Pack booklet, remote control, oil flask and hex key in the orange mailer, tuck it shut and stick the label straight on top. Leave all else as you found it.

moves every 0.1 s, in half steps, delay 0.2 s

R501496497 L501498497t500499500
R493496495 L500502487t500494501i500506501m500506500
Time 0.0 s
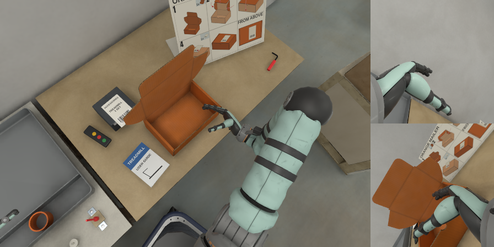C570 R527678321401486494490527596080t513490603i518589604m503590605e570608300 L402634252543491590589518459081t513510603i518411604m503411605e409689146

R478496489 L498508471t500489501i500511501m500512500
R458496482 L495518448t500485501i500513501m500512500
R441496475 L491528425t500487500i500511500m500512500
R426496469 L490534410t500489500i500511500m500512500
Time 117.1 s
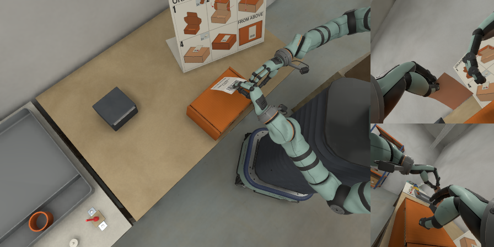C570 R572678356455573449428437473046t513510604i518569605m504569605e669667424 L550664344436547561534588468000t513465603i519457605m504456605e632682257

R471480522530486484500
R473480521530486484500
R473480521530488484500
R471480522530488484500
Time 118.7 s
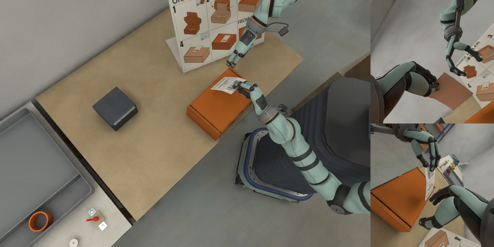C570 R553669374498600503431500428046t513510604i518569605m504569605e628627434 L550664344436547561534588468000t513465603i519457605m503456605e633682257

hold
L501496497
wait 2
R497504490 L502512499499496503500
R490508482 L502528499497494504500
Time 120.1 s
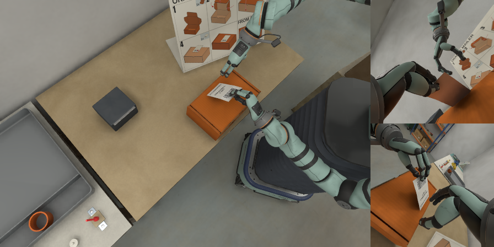C570 R548674366498600503431500428046t513510604i518569605m504569605e622630427 L550677343432547557534588468000t513465603i519457605m503456605e640683260

L512524489
L510522490
R502498499 L510522490
L510520493
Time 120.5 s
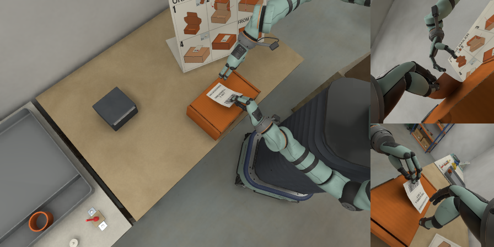C570 R547675365498600503431500428046t513510604i518569605m504569605e621631426 L552684341432547557534588468000t513465603i519457605m503456605e644683259

L506510494
hold
hold
hold
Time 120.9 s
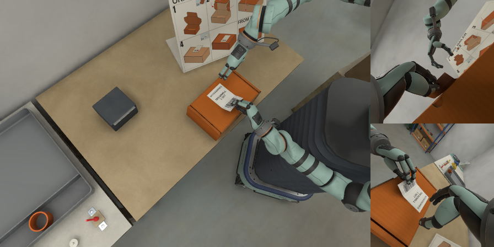C570 R547675365498600503431500428046t513510604i518569605m504569605e621631426 L554688339432547557534588468000t513465603i519457605m503456605e646683259

R494508489 L502496499
R485518481
R479528473
R476534468
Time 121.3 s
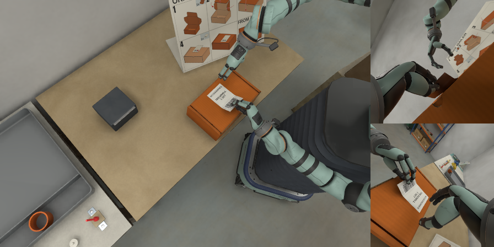C570 R546677364498600502431500428046t513510604i518569605m504569605e620632423 L554688339432547557534588468000t513465603i519457605m503456605e646683259

R473536467
R474534469
R483528477
R493522488
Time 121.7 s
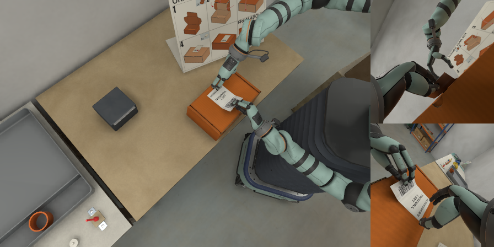C570 R541684358498600502431501428046t513510604i518569605m504569605e616636416 L554688339432547557534588468000t513465603i519457605m503456605e646683259

R500518496
R502516499
R502516499
R502518499 Lt502490496i499506497m500503498
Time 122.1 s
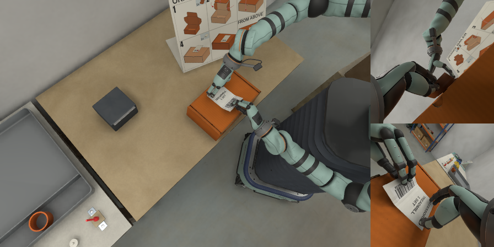C570 R538690355498600502431500428046t513510604i518569605m504569605e615639411 L554688339432547557534588468000t513465603i519457605m503456605e646683259

R503518501 Lt501497499i499502499m500501499
R503518501502498499500 Lt500501500i500499500m500499500
Lt500501500i500499500m500499500
Ri501502501 Lt500502500i501498500m500498500
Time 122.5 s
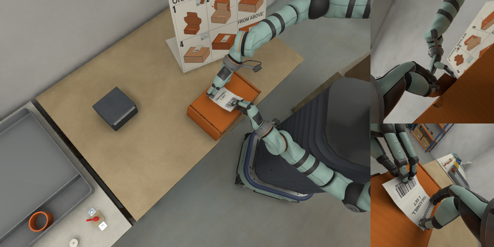C570 R538691354497600502431499428046t512510604i517568605m503568605e615639411 L554688339432547557534588468000t513465604i518456605m503456605e645683259

Lt500502500i500497500m500497500
Rt500501501 Lt500507500i500494500m500493500
Ri501503501 Lt500509500i500493500m500493500
Lt500510500i499494500
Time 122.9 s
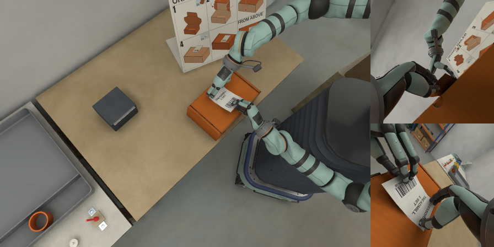C570 R538691354497600502431499428046t513509604i517567605m503568605e615639411 L554688339432547557534588468002t513468604i519453605m503453605e645683259

Lt500508500
Ri501504500 L503498496
L510498490
Rt500501500 L519498481t499503501
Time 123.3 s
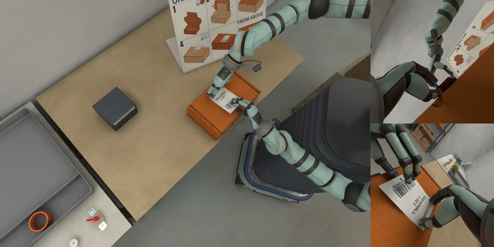C570 R538691354497600502431499428045t513510605i517567606m504569605e614639411 L554688339432547557534588468018t513478604i518447605m503447605e645683259

Ri501504500 L528498471t499503501
Ri500502500 L530498468
L529494470
Rt498501500i499500500 L522486477t499501500
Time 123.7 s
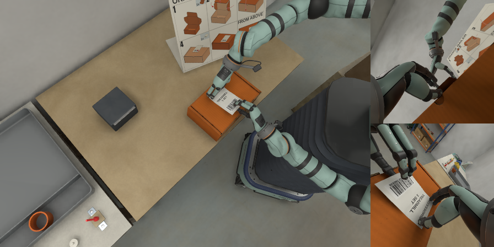C570 R538691354498600502431500428047t515510605i519571605m504569605e614639411 L558688335432547557534588468019t513478604i518447605m503447605e651683254

Rt498501500 L513476486t500497500
Ri500499500 L506472494t500496500
Rt497501500 L501480497
Lt500498500
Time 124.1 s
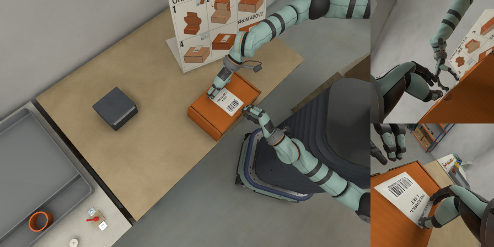C570 R538691354497600502431500428047t514510605i518571605m503569605e614639410 L563685331432547557534588468020t512479605i518447605m503447605e654682251

Ri499498501
hold
Rt497501500
Rt497501500i500498500
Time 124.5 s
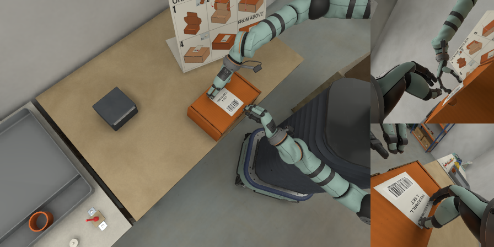C570 R538691354497600502431500428047t513510605i518570605m503568605e614639411 L563683331432547557534588468016t513476605i518447605m503447605e654682250

Ri500497500 L496500502
L495500503
hold
Rt497502500
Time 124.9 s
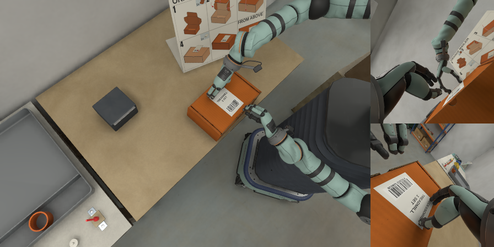C570 R538691354497600502431499428047t513509605i518570605m504568605e614639411 L563683331432547557534588468016t513475605i518447605m503447605e654682250

Ri500497500
Rt496502500i500496500
L492498507498500496500t500495500i500503501m500504501
L483498518493502492500
Rm500501500 L469498531490504485500t500495500i500504500m500504500
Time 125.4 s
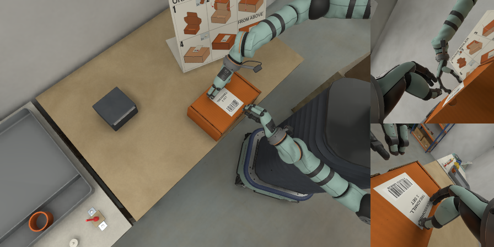C570 R538691354497600502431500428047t513509605i518570605m504568605e614639411 L562683331433548557535588467015t513475605i518447605m503447605e653682250

L453500544486506478500t500496499i500503499m500502499
Rt496503500i500495500 L444502553484506479500t500499500i500502500
L444506553488504486500m500501500
L451512547i500501500
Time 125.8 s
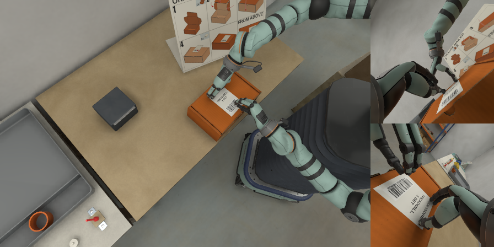C570 R538691354497600502431500428047t513509605i518570605m504569605e614639411 L553684340442561554544579458006t513469604i518451605m503451605e637683253

L460514540
Ri500495500 L472516529499500498500
L485520515
L495522503
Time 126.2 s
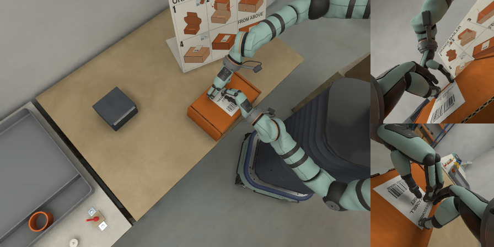C570 R538691354497600502431500428047t513509605i518569605m504569605e614639410 L544687349444564553546577456006t513470605i518452605m503452605e628682261

Rt496504499 L505518493
Ri500494500 L515514485
L524510478
Rm499500501 L529504473t499507502
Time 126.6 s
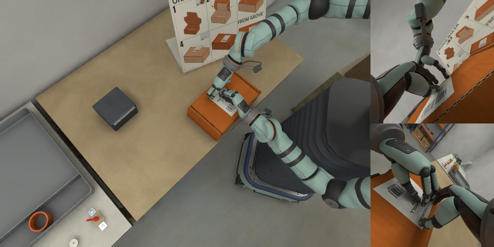C570 R538691354497600502431499428047t512510604i518569605m504569605e614639411 L546691348444564553546577456000t513464603i518452605m503452605e629682260

Rt497504500 L529504470t499509502
L529504470t499510503
L527504474t499511503
Ri500494500 L521504480t499512503
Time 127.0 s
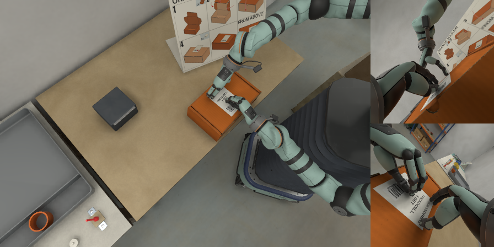C570 R538691354497600502431499428046t512510604i518569605m503569605e615640411 L551691342444564553546577456000t513463603i518452605m503452605e634683256

L510504490t499513503
Rt498504501 Lt498514503
Ri500494500 Lt498515503
Rt499504500 Lt499516503
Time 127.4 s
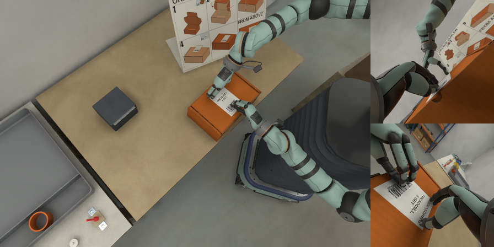C570 R538691354497600502431499428046t511510604i517569605m503569605e615640411 L555691339444564553546577456000t513464603i518452605m503452605e639683252

R501514506t499503500m501500500 L501500497t499517503
R500500504 L505488493t499517503
R500480504m500499500 L513472486t499517503
R502450504t501500500i500498499m500499500 L528458471
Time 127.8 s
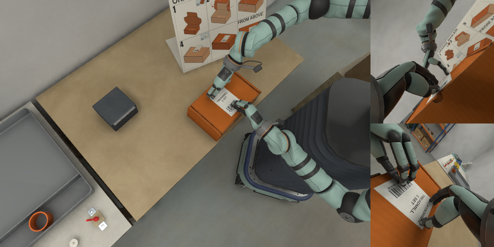C570 R539691354497600502431500428044t512511605i518567606m503570606e614639411 L555690338444564553546577456003t513468604i518452605m503452605e639683251

R517430502499502503500t502495500i500506500m500502500 L531452456t499511500i500495500m500495500
R542432507500504504500t502489500i500513500m500508500 L507454442496502500500t500503499i500489500m500489500
R561442512498508505500t501486500i500515501m500512500 L476460431492502498500t501504498i500485500m500485500
R575456516499510507500i500511500 L455468429491502496500t501507499i500483500m500484500
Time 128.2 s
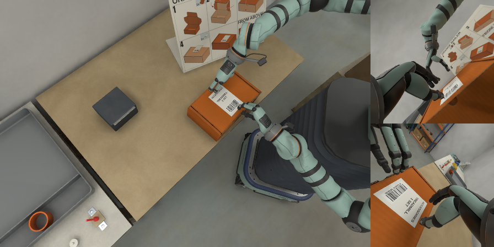C570 R540680355496600502430499428045t512510605i518567605m504570606e615635415 L559682331445565552547576455022t512484606i518449605m503449605e642682244

R582468521499510507500e555502559 L443472428490502494500t501513499i500482500m500482500
R588470523498510508500 L440474428488502495500t500515500i500483500m500482500
R589470522498510508500 L442474427489502497500i500488500
R583470519499510507500 L445472428489500497500
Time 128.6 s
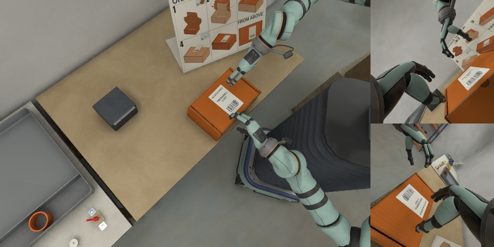C570 R557671359490599502425494434070t513498605i518580606m504581606e624633428 L549676315448571548548571448052t513493605i518428605m503429606e629673227

R570476516500508504500 L446472429488500495500
R552482513499506503500 L445474432489502497500
R532490508499504503500 L452478442492502498500
R515496503 L465484457494500497500
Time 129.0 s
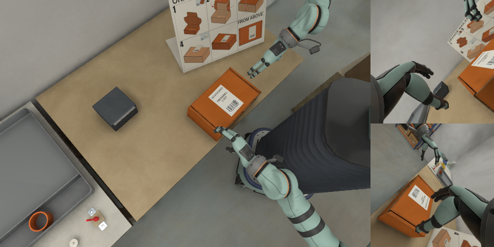C570 R574665363484599503421488440070t513498605i518581605m504581606e638632439 L535670297451577542550564441070t512502605i518419605m503419605e613651208

L479488475495500498500
L494494489
L501496497
hold
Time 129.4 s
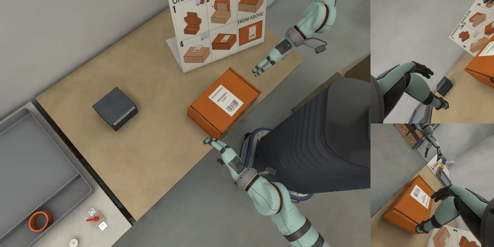C570 R575665364483599503421488440070t513498605i518581605m504581606e640632440 L529668290453579539551561439070t512502605i518419605m503419605e609641203

hold
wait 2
L505496502
L508496502
hold
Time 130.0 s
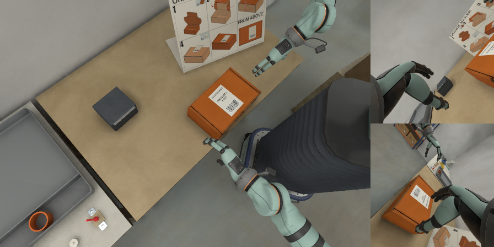C570 R576665364483599503421488440070t513498605i518581605m504581606e639632440 L529668290453579539551561439070t512502605i518419605m503419605e609641203

hold
hold
hold
hold
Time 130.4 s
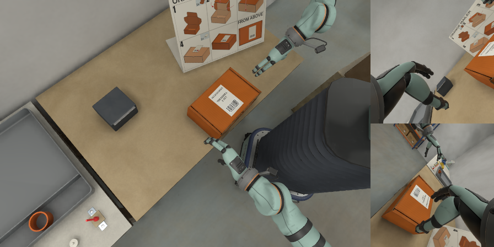C570 R576665364483599503421488440070t513498605i518581605m504581606e639632440 L530668290453579539551561439070t512502605i518419605m503419605e609642203

hold
hold
hold
hold
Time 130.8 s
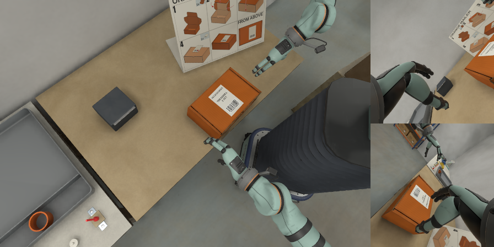C570 R576665364483599503421488440070t513498605i518581605m504581606e639632440 L530668290453579539551561439070t512502605i518419605m503419605e609642203

hold
hold
hold
hold
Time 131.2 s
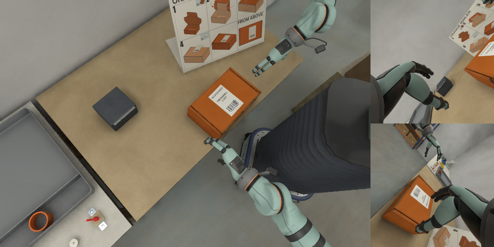C570 R576665364483599503421488440070t513498605i518581605m504581606e639632440 L530668290453579539551561439070t512502605i518419605m503419605e609642203

done
